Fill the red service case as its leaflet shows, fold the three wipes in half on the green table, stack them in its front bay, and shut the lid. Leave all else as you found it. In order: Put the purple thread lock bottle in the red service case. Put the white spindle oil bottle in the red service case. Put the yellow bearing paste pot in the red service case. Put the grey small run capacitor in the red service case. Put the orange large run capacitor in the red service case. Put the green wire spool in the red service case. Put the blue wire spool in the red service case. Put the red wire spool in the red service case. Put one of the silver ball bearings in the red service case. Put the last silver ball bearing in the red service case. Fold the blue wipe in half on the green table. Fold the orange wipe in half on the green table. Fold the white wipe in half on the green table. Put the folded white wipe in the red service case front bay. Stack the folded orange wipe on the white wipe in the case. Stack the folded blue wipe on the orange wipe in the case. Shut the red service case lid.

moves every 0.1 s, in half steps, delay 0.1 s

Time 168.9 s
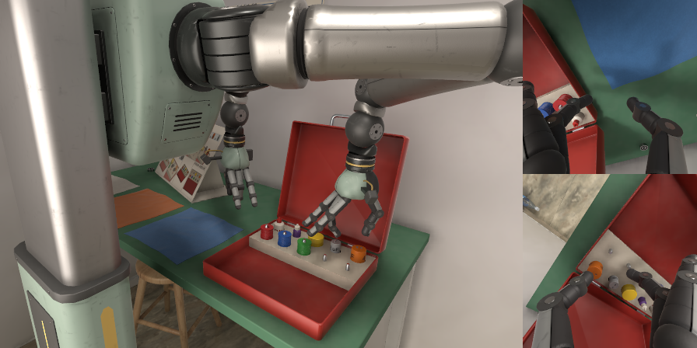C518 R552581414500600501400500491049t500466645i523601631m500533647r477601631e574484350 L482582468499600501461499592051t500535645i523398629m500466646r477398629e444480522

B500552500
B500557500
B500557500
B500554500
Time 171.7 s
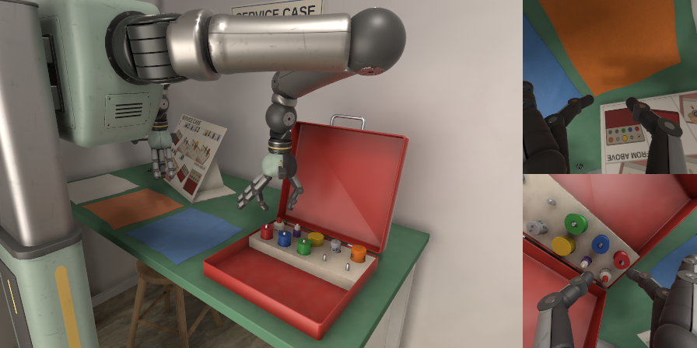C518 R511581448500600500400500491048t500466645i523601631m500532647r477601631e542484386 L414582523500600500467500594047t500534645i523397629m500468646r477397629e365479563

R430500563e503492617 L425500561500506500500e381502480
R432502564e495492619 L425500563500508500500e387500470
R436502567e486498614 L429502566503510501500e395510467
R446502573501498502500e478498607 L433504570503512501500e406516464
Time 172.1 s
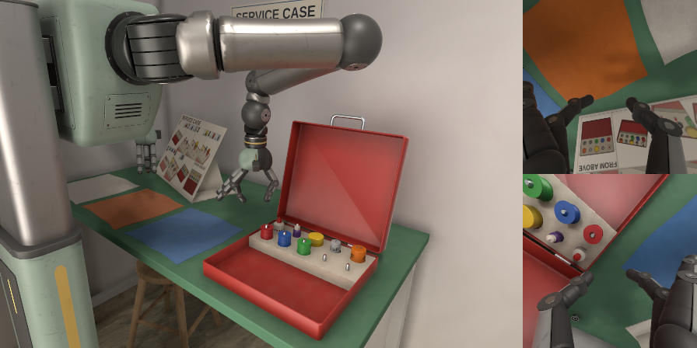C518 R494581465501600500400501491048t500467645i523601631m500532647r477601631e542482418 L396583539500600500473500596047t500534645i523397629m500468646r477397629e331481556

R459504578501496502500e470482602 L437506573500514500500
R472504583500494500500e467482592 L437506573500516500500
R483504583500494500500e469494576 L438506570501516502500
R504506582e478502552 L438506572501516502500
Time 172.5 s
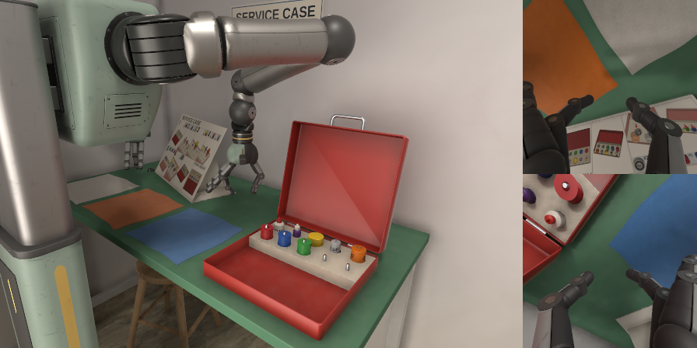C518 R488582481501600499401500487048t500467645i523601631m500532647r477601631e537480435 L383584553501600499482501598047t500534645i523397629m500468646r477397629e317484549

R527508578e484504536 L440506571503516501500
R543510575e487504528 L439506570503514501500
R551510573e485504529 L438504572501514502500
R552510571 L438506572501516502500
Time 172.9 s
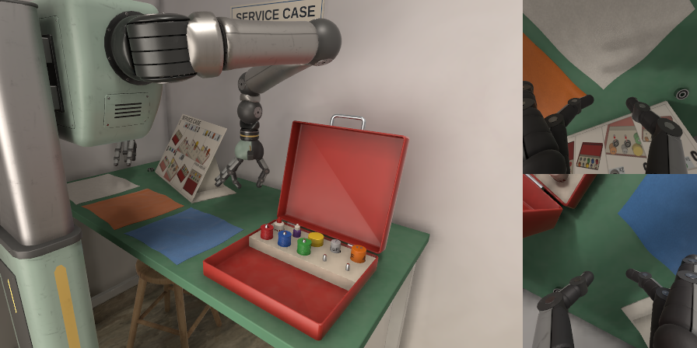C518 R494584499500600499401500487048t500467645i523601631m500532647r477601631e532480445 L370586570500600499494501600047t500534645i523397629m500468646r477397629e308487542

R553510573 L443506572502516499500
R552510571 L459510569502512499500
R553510568 L479510569501506502500
R556514556 L499514569
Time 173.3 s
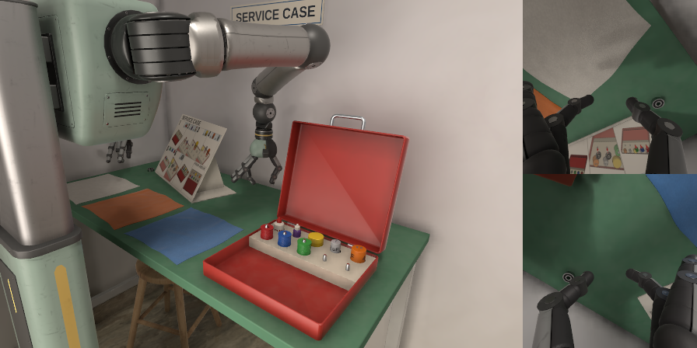C518 R507587517500600499401500487048t500467645i523601631m500532647r477601631e526483454 L359589588500600499504501600047t500534645i523397629m500468646r477397629e309487543

R558518540 L513516567e555498543
R558520526 L519516566
R557522518 L520516563e562512540
R558522515 L518516564
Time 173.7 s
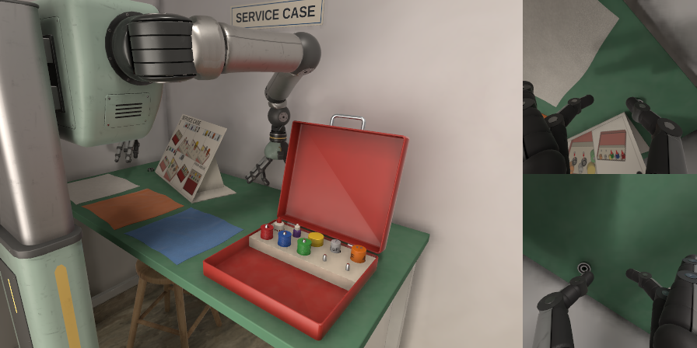C518 R520592525499600499401499487048t500467645i523601631m500532647r477601631e523487458 L362593604500600499504501600047t500534645i523397629m500468646r477397629e322487552

R555522514 L517516561
R543516511 L514510549
R527512505 L511506533
R513502500 L504502514
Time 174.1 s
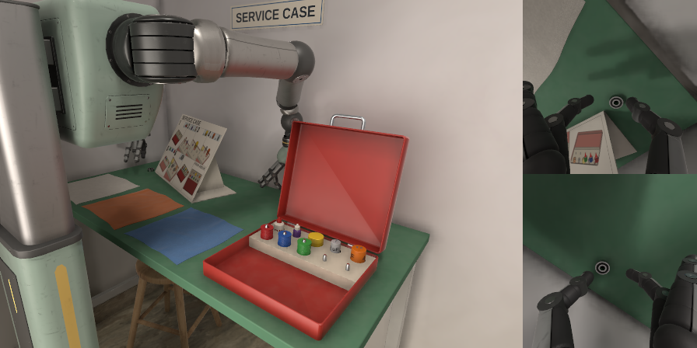C518 R528596528499600499401499487048t500467645i523601631m500532647r477601631e521490461 L365596615500600499504501600047t500534645i523397629m500468646r477397629e331489556

R503498497 L501498502
hold
hold
hold
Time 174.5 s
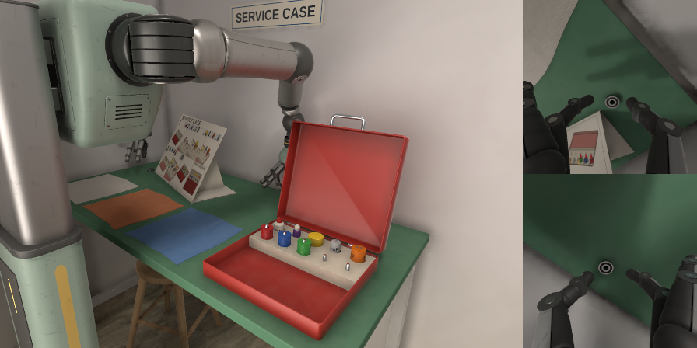C518 R529596528500600500401500487048t500467645i523601631m500532647r477601631e520491461 L365596616500600500504500600047t500534645i523397629m500468646r477397629e334489557

hold
R500500496 L502496495
hold
hold
